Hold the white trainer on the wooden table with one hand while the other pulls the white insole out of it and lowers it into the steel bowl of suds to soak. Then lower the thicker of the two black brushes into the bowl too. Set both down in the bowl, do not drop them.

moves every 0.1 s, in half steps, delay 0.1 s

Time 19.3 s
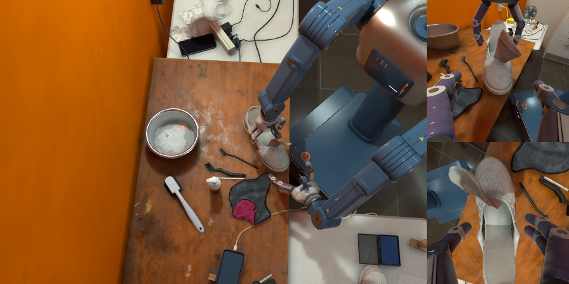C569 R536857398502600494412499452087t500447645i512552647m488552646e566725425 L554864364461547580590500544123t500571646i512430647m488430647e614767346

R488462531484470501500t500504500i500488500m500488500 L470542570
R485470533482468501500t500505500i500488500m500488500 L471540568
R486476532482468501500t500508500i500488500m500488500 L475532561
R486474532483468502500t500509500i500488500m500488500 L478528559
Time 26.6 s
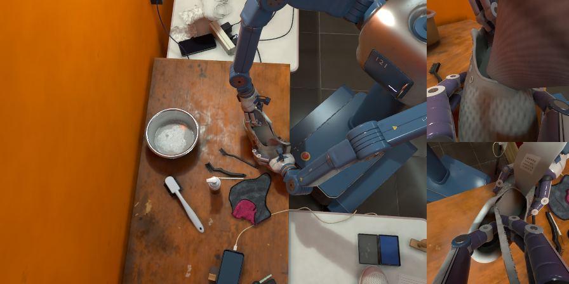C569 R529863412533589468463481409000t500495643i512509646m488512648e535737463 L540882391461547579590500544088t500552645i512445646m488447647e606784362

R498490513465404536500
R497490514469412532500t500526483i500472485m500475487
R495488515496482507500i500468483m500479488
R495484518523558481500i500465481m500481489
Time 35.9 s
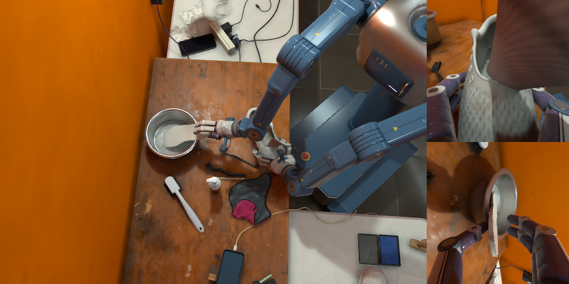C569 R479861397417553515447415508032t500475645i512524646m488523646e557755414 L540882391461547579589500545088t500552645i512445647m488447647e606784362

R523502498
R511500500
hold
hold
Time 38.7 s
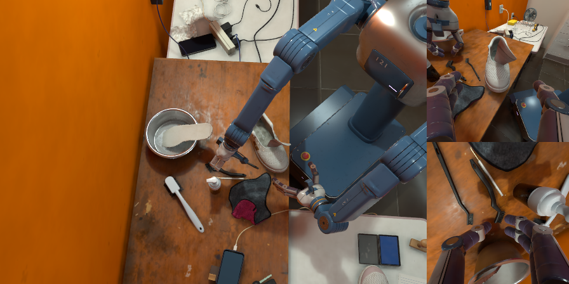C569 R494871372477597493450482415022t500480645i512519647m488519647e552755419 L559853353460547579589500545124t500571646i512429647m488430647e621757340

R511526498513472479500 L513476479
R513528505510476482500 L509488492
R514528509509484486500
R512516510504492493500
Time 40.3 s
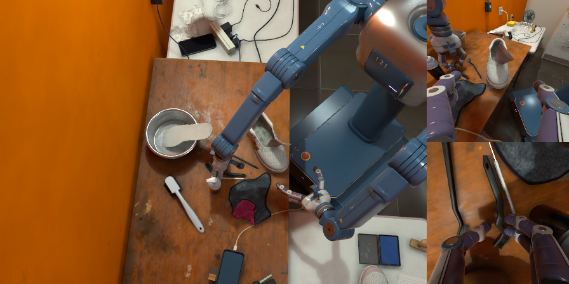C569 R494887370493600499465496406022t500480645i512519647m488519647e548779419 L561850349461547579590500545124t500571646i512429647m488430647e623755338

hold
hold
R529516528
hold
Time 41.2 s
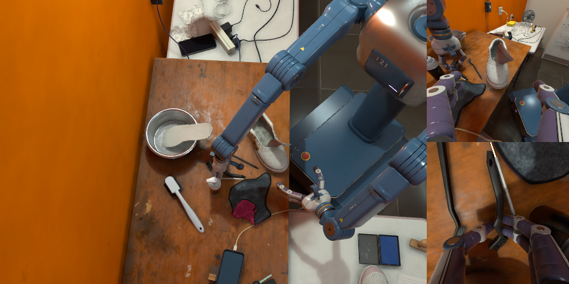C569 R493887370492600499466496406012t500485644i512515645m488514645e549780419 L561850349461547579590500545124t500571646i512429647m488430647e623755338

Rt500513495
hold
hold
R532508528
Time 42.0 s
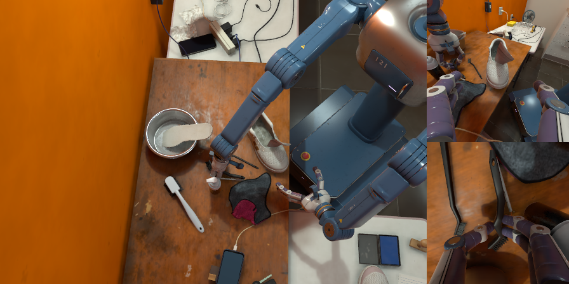C569 R493881369491600497466494406011t500486644i512514645m488514645e548772419 L561850349461547579590500545124t500571646i512429647m488430647e623755338

R526462525503500494500
R523474522i500492497m500493498
R522486521504500496500
R521498519
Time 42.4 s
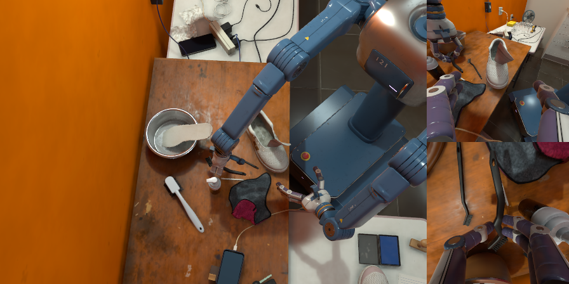C569 R494873370491600497466494406012t500485644i512515646m488514645e549764419 L561850349461547579590500545124t500571646i512429647m488430647e623755338

hold
hold
hold
R511494517500504497500
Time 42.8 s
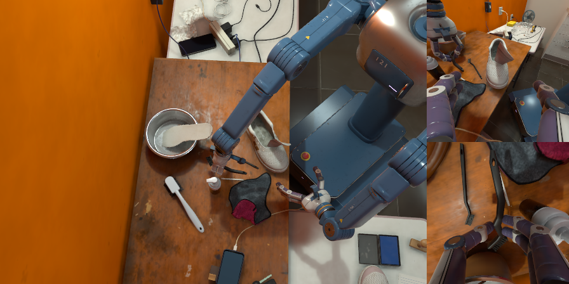C569 R494872370492600498466495406012t500485644i512514646m488514646e549764419 L561850349461547579590500545124t500571646i512429647m488430647e623755338

R506478519499508499500
R498456521496514498500
R491440522493518498500
R484434526492526500500
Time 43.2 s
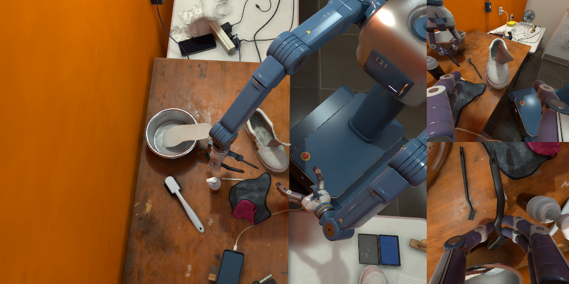C569 R491863372491599494457491410012t500485644i512514646m488514646e548755422 L561850349461547579590500545124t500571646i512429647m488430647e623755338

R476436530490532498500
R475456532489532497500
R475472532487534498500
R474482530489536500500
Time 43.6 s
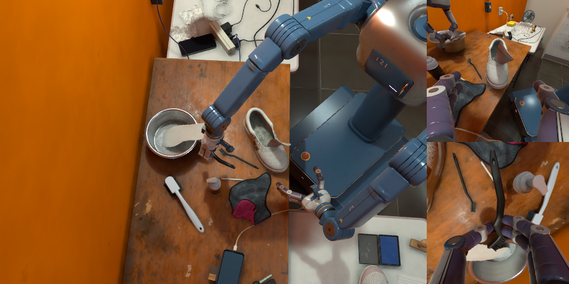C569 R485853378490599487436484425012t500485644i512514646m488514646e546747430 L561850349461547579590500545124t500571646i512429647m488430647e623755338

R471482527487534501500
R471484527487534501500
R471484527487534501500
R472486529489534500500
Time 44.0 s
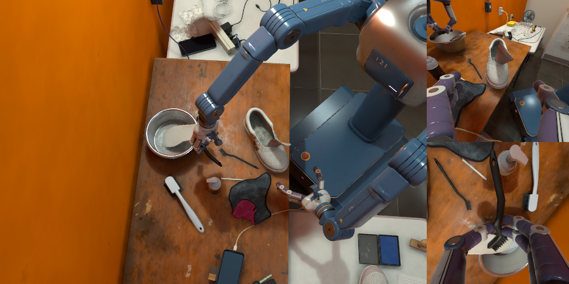C569 R477850382486597481419478446012t500485644i512514646m488514646e542744436 L561850349461547579590500545124t500571646i512429647m488430647e623755338

R471486530489534500500
R469488529487534501500
R469492529487534501500
R471494530487534501500
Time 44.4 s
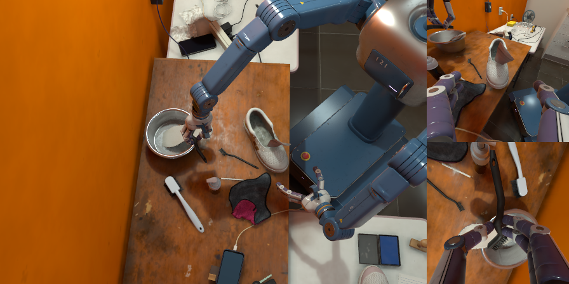C569 R470848388481595476408474471012t500485644i512514646m488514646e539744442 L561850349461547579590500545124t500571646i512429647m488430647e623755338

R469498532487536501500
R469500532487534501500
R468504533487536501500
R468506533489534500500
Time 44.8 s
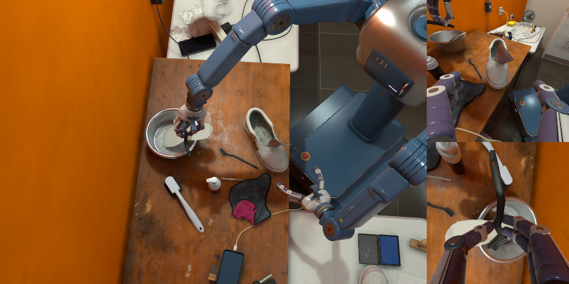C569 R462849393474593472404473499012t500485644i512514646m488514646e537745447 L561850349461547579590500545124t500571646i512429647m488430647e623755338

R468508533489534500500
R468512533487536501500
R468514536487536501500
R468514536487536501500
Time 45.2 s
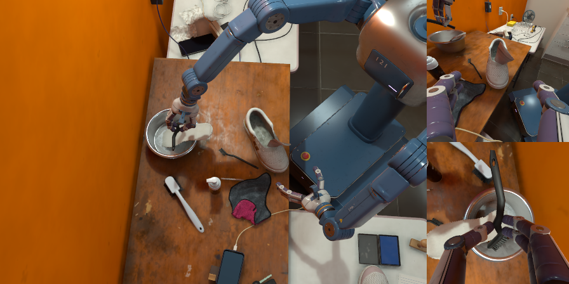C569 R454852399468590471407475527012t500485644i512514646m488514646e534749451 L561850349461547579590500545124t500571646i512429647m488430647e623755338

R468514536487534501500
R468516533487532501500
R469520532489532500500
R474524527490528501500
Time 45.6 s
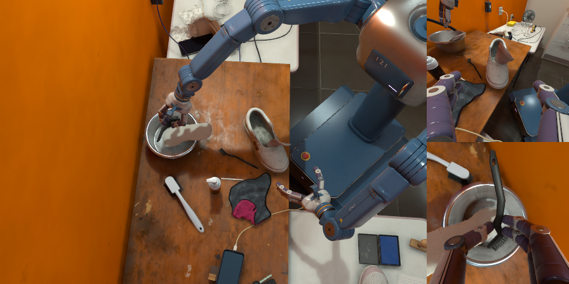C569 R446856405461588472416479551012t500485644i512514646m488514646e531755453 L561850349461547579590500545124t500571646i512429647m488430647e623755338

R478532523493524501500
R485540517496516501500
R497548511497510500500
R504552507t500510496i500490496m500492497
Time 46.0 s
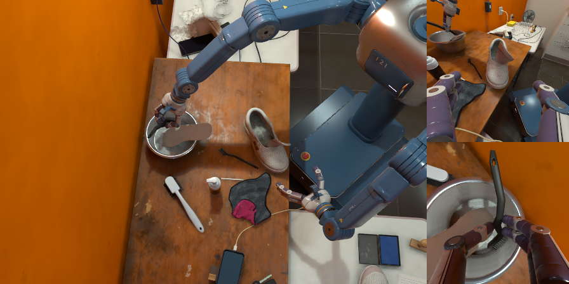C569 R442866408458587473424482562012t500485644i512514646m488514646e530765451 L561850349461547579589500545124t500571646i512429647m488430647e623755338

R508552506500502500500t500508497i500491497m500493498
R511542506501500499500
R512530507
Rt500509497
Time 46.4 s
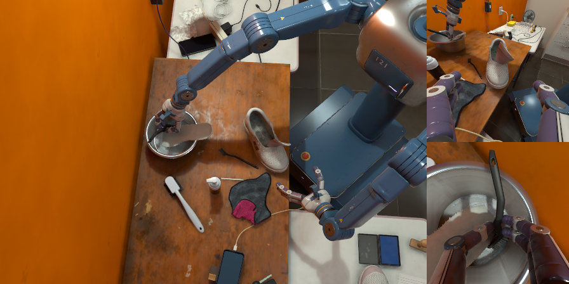C569 R440875407458587474424482562012t500485644i512514646m488513646e530776449 L561850349461547579589500545124t500571646i512429647m488430647e623755338

R519508512
hold
hold
R526514514
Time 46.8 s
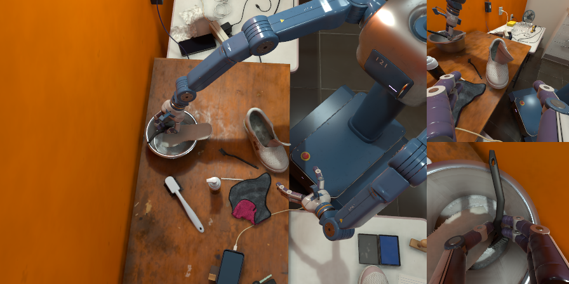C569 R439875407457586473424481562012t500485645i512514646m488513646e530777449 L561850349461547579590500545124t500571646i512429647m488430647e623755338

R526522514
R526524514
R528524515t500511496i500491497m500493497
R529522516t500512495m500492497
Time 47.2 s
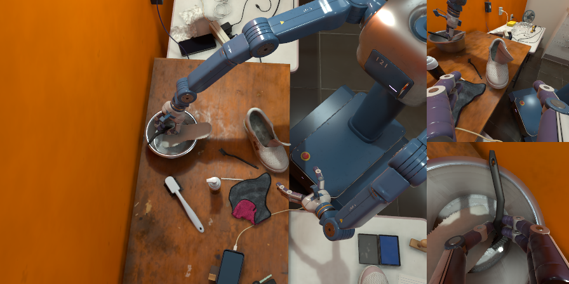C569 R439877407456586474424481562011t500485645i512514646m488513646e530779448 L561850349461547579590500545124t500571646i512429647m488430647e623755338

R529522516t500514494i500489496m500491496
Rm500490496
Rt500515494i500487496m500489496
Rt500512495i500489496m500491496
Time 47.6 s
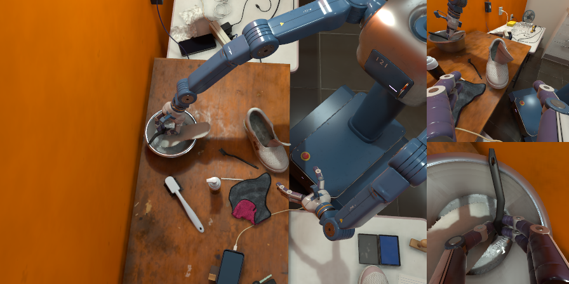C569 R439878407456586473424481562011t500485644i512514646m488513646e531781448 L561850349461547579590500545124t500571646i512429647m488430647e623755338

Rt500514494i500488496m500490496
Ri500488495m500489495
hold
hold
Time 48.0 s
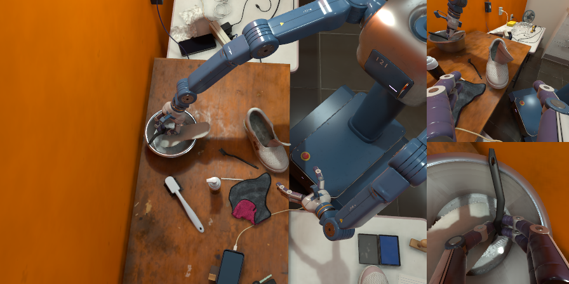C569 R439878407456586473424481562011t500485644i512514646m488513646e531781448 L561850349461547579590500545124t500571646i512429647m488430647e623755338

R529510516
R531506518t500511496i500491497m500492497
Rt500504499i500497499m500497499
R528504515t500499500i500501500m500501500
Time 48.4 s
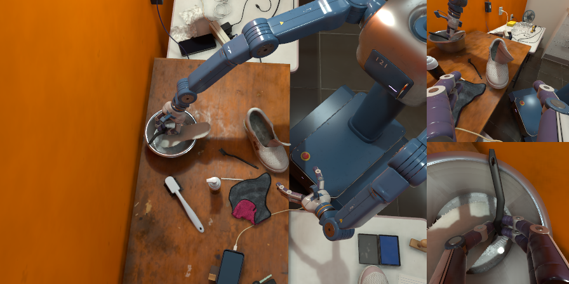C569 R440878407457586474424481562011t500485645i512514646m488513646e530779448 L561850349461547579590500545124t500571646i512429647m488430647e623755338

Rt500497500i500503500m500503500
Rt500495500i500505500m500505500
Rt500494500i500506500m500508500
Rm500509500
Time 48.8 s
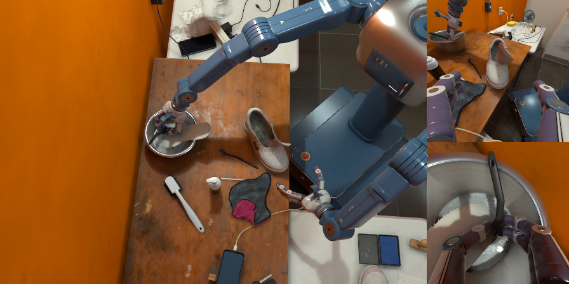C569 R440878407457586474424481562020t500480645i512518646m488517646e530778448 L561850349461547579590500545124t500571646i512429647m488430647e623755338

Rm500508500
Rm500506501
Rm500505501
hold
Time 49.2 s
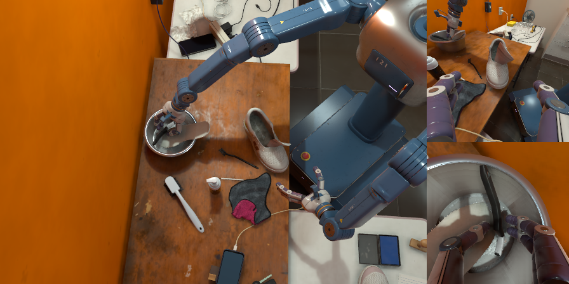C569 R440878407457586474424481562027t500478645i512521646m488523646e530778448 L561850349461547579590500545124t500571646i512429647m488430647e623755338

R525508515i500500501m500502501
R525498515
R525484515t500495500i500505500m500505500
R522458515500500497500t500483500i500517500m500516499
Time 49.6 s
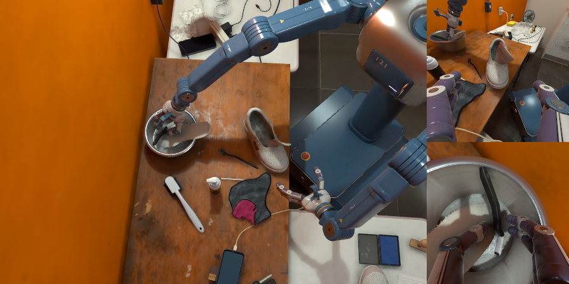C569 R440875407457586473424481562030t500477645i512522647m488526647e530775449 L561850349461547579590500545124t500571646i512429647m488430647e623755338

R522430515499500499500t500472500i500528500m500525499
R536416512501496499500t500464500i500536500m500533499
R558420509506488495500t500464500i500537499m500529500
R576428502512480492500m500520500
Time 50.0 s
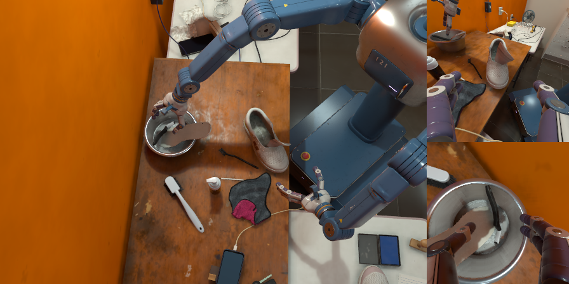C569 R446858408458586472421481559099t500441646i512557648m488557647e531754454 L561850349461547579590500544124t500571646i512429647m488430647e623755338

R591444494514472492500t500488500i500514499m500514500
R599450489516468491500t500496500
R602452489516468491500
R604454491517466492500
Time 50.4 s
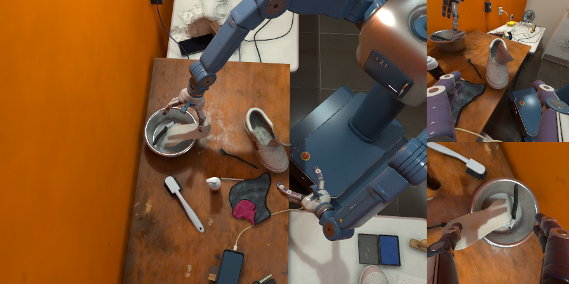C569 R467847404470591472409481537126t500428646i512571647m488571647e537737458 L561850349461547579590500544124t500571646i512429647m488430647e623755338

R604458491517466492500
R601466490516466491500
R601474490516466491500
R602486492516464491500
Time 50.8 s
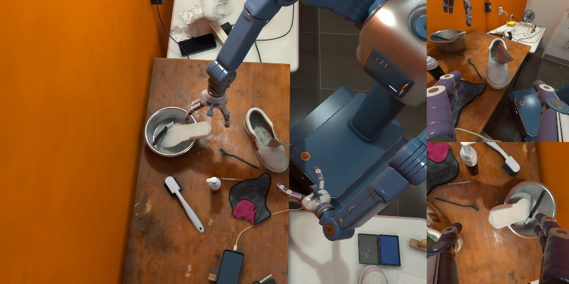C569 R489840401481595476402483510126t500428646i512571647m488571647e546724456 L561850349461547579590500545124t500571646i512429647m488430647e623755338

R601496493516464491500
R601504493516466491500
R599510495516466491500
R601516493516464491500
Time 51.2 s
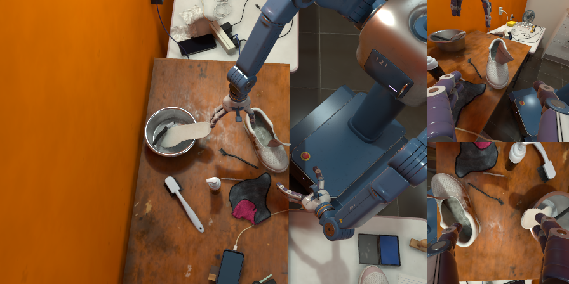C569 R510841399492598484402489483126t500428646i512571647m488571647e555718446 L561850349461547579590500545124t500571646i512429647m488430647e623755338

R599518492514464489500
R596526492513468491500
R588534491509472492500
R570548492507480493500
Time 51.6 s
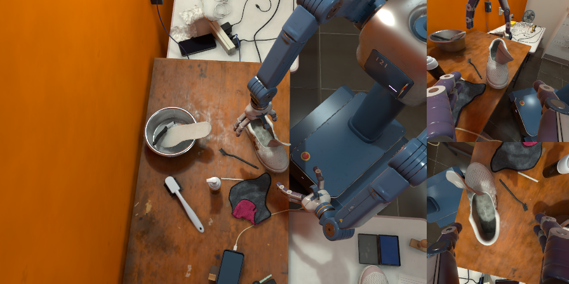C569 R530846397500600494409497459126t500428646i512571647m488571647e568718431 L561850349461547579590500545124t500571646i512429647m488430647e623755338

R545558493503490494500
R528554495
R517538498
R513518499
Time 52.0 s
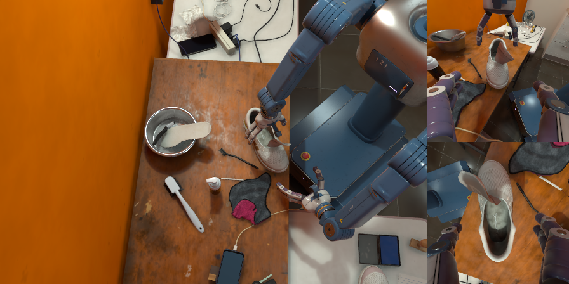C569 R536857396502600496410500456126t500428646i512571647m488571647e569725423 L561850349461547579590500545124t500571646i512429647m488430647e623755338

hold
R508498500
hold
hold
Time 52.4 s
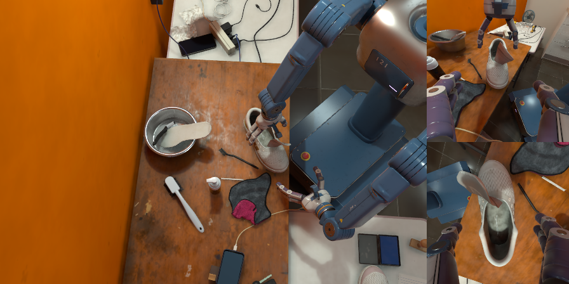C569 R537858396502600496410500456126t500428646i512571647m488571647e569726423 L561849349461547579590500545124t500571646i512429647m488430647e623755338

hold
hold
R507498499
hold
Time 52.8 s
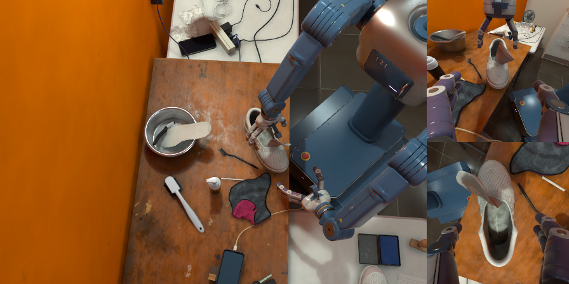C569 R536858396502600496410500456126t500428646i512571647m488571647e569726423 L561850349461547579590500545124t500571646i512429647m488430647e623755338

R508500500500498500500
hold
hold
R506510500t500501500i500499500
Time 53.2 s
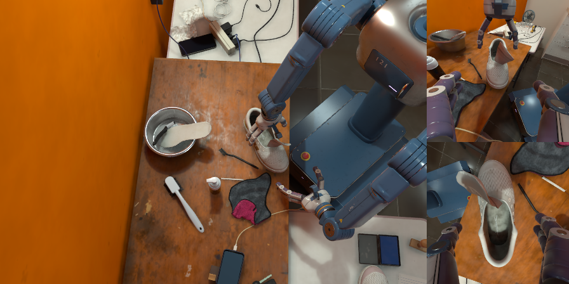C569 R537858396502600496411500455126t500428646i512571647m488571647e569726422 L561850349461547579590500545124t500571646i512429647m488430647e623755338

R506526500499502499500t500507502i500494502m500495502
R508548500t500503500i500497500m500497500
R508566500t500506501i500495501m500496501
R509580497500502500500t500500499i500498499m500499499
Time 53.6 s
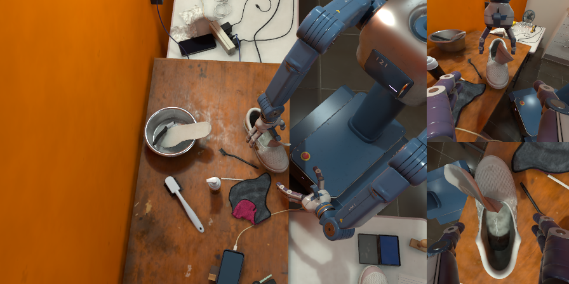C569 R537868396503600496410501456118t500432647i512567647m488568648e564734420 L561850349461547579589500545124t500571646i512429647m488430647e623755338

R509582497t500501499i500497499m500498499
R510560499t500501499i500497499
R510534502t500503499i500496499m500497499
R510512502i500497500m500496500
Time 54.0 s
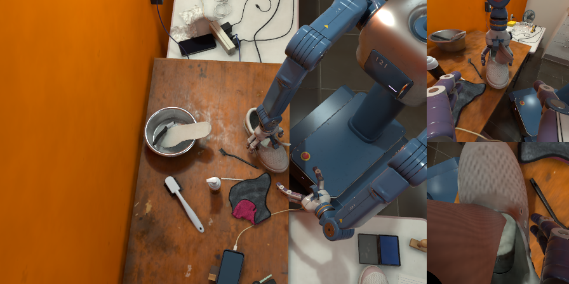C569 R537882395503600497410501457112t500435646i512563647m488565647e559746416 L561850349461547579589500545124t500571646i512429647m488430647e623755338

Rt500503500m500496500
Rt500508501i500492501m500493501
Rt500503500i500495500m500496500
Rt500502500m500496500
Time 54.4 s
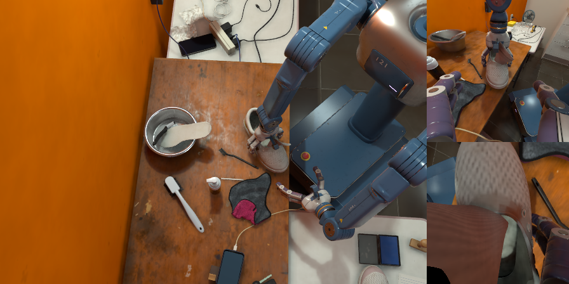C569 R537882395502600497410501457100t500441646i512557647m488559647e559746416 L561850349461547579590500545124t500571646i512429647m488430647e623755338

Rt500501499i500496499m500497499
Ri500496500m500497500
Rt500503500i500495500m500496500
Rt500504500i500494500m500495500
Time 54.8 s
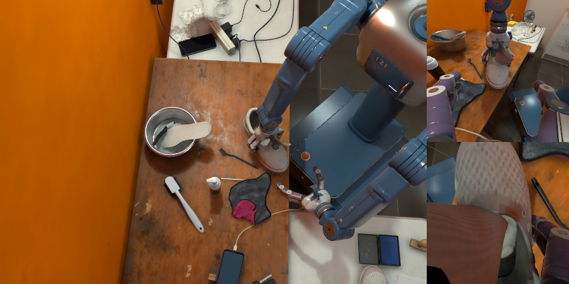C569 R537882395502600497410501457095t500442645i512553647m488555647e559746416 L561850349461547579590500545124t500571646i512429647m488430647e623755338

Rt500504500
Rt500504500i500500501m500496500
Rt500504500i500501500m500495500
Rt500499500
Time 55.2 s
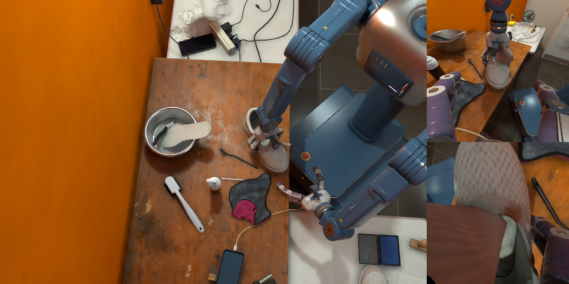C569 R537882395502600497410501457089t500445645i512552647m488550647e559746416 L561850349461547579590500545124t500571646i512429647m488430647e623755338

Rt500498500m500495500
Rm500495500
Rm500500499
Rt500512501i500492501m500494500
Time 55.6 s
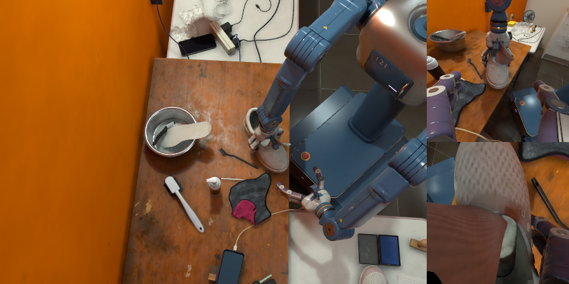C569 R537882395502600497410500457089t500443645i512552646m488547647e559746416 L561850349461547579590500545124t500571646i512429647m488430647e623755338

Rt500523499i500485500m500487499
Rt500530498i500479500m500480499
Rt500526498i500479499
Rt500526497i500478498m500478498
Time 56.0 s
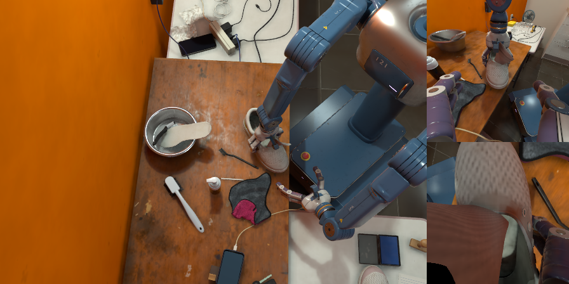C569 R537882395502600497410500457083t500449646i512550647m488547646e559746416 L561850349461547579590500545124t500571646i512429647m488430647e623755338

hold
Ri500478499
hold
hold
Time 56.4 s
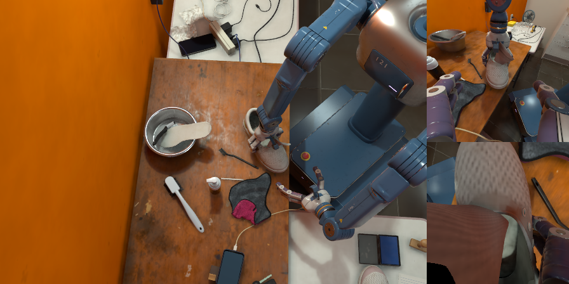C569 R537882395502600496410500457082t500449645i512550647m488546646e559746416 L561850349461547579590500545124t500571646i512429647m488430647e623755338

R510490502
R508482500
R508468500
R510458502
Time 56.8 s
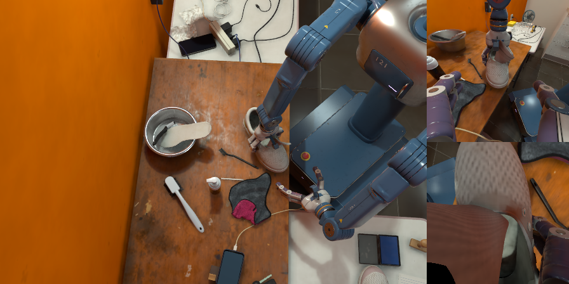C569 R537879395502600497410500457082t500449645i512550647m488546646e560743417 L561850349461547579590500545124t500571646i512429647m488430647e623755338

R510462502
R510472502
R508486500
hold
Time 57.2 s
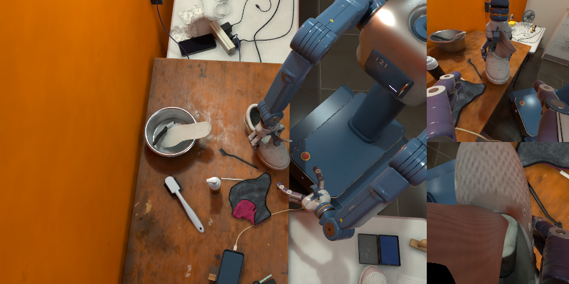C569 R537874395502600496410500457082t500449645i512550647m488546646e563738418 L561850349461547579590500545124t500571646i512429647m488430647e623755338

hold
hold
R507492510499488499500
R505490520500474497500
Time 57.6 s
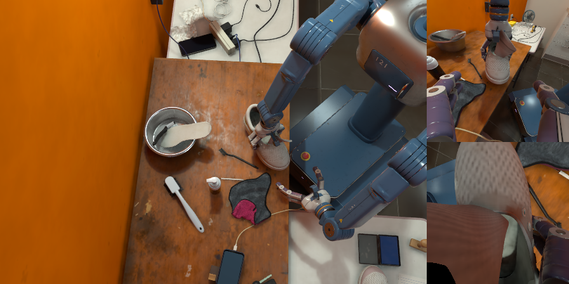C569 R537873396503600497412501453082t500449645i512550647m488546646e562738418 L561850349461547579590500545124t500571646i512429647m488430647e623755338

R503490524502468496500
R503490527503464497500
R502488528503462497500
R502488528503462497500
